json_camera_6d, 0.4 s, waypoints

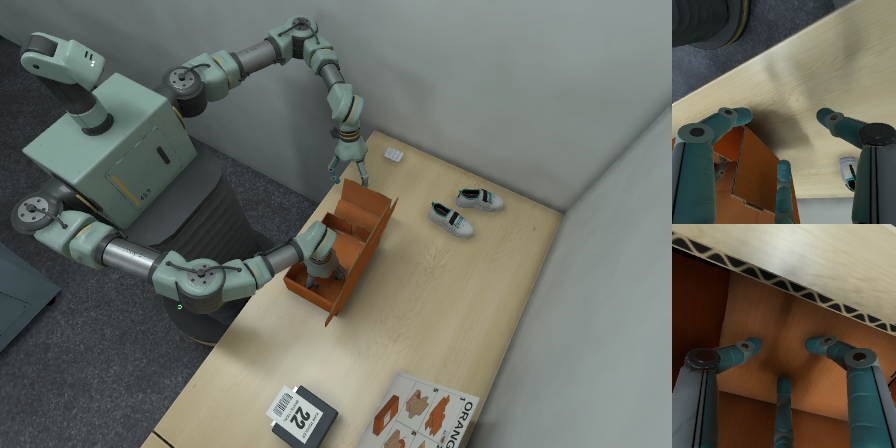R -35 148 1161, 4 46 89, 64 -70 33, 56, tips 0 -37 146, 31 18 146, -31 17 146. L 54 -141 1216, 10 69 72, 48 -67 57, 82, tips 0 49 146, 43 -24 147, -43 -25 147. Base. Camera 1111, -4 -47 -88
{"right": {"position": [-0.035, 0.148, 1.161], "rotation": [-0.771, -0.550, 0.322, 0.636, -0.696, 0.333], "gripper": 0.056, "thumb": [0.000, -0.037, 0.146], "index": [0.031, 0.018, 0.146], "middle": [-0.031, 0.017, 0.146]}, "left": {"position": [0.054, -0.141, 1.216], "rotation": [-0.873, -0.286, 0.394, 0.477, -0.669, 0.570], "gripper": 0.082, "thumb": [0.000, 0.049, 0.146], "index": [0.043, -0.024, 0.147], "middle": [-0.043, -0.025, 0.147]}, "base": [0.000, 0.000, 0.000]}

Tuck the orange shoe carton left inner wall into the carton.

{"right": {"position": [-0.035, 0.152, 1.169], "rotation": [-0.772, -0.550, 0.318, 0.634, -0.698, 0.333], "gripper": 0.056, "thumb": [0.000, -0.036, 0.147], "index": [0.031, 0.019, 0.147], "middle": [-0.031, 0.018, 0.147]}, "left": {"position": [0.056, -0.138, 1.216], "rotation": [-0.873, -0.283, 0.397, 0.476, -0.669, 0.570], "gripper": 0.083, "thumb": [0.000, 0.049, 0.146], "index": [0.043, -0.025, 0.147], "middle": [-0.043, -0.025, 0.147]}, "base": [0.000, 0.000, 0.000]}
